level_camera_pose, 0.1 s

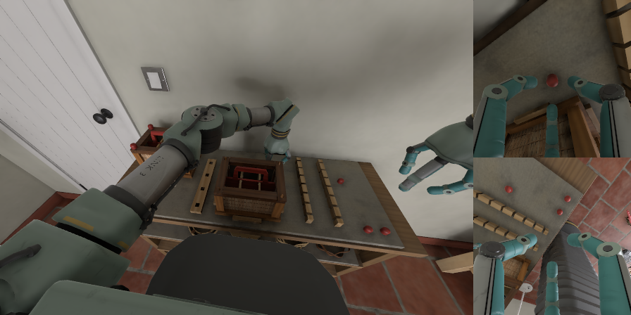R 417 304 217, 0 100 0, -11 0 -99, 51, tips 0 -34 147, 29 17 147, -29 17 147. L 151 502 455, 0 100 -1, 99 0 -13, 52, tips 0 34 147, 29 -17 147, -29 -17 146. Base. Camera 568, 0 72 70, 100 0 0
R604576304500600500489500401051t500500500i500500500m500500500 L538625364500600499599500487052t500500500i500500500m500500500 B500500500

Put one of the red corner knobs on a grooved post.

R604576304500600500489500401052m500500499 L538626364500600499599500487050t500497500i498501500m502501500
